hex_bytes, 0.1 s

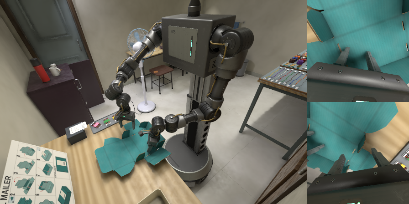R -232 680 650, -6 99 -9, -97 -4 23, 80. L -92 767 546, -35 94 -1, -3 0 100, 50. Base. Camera 1584, -5 60 80, 100 8 0

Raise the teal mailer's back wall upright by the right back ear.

80880680580C7D071B4098008008008008008008B3800800800
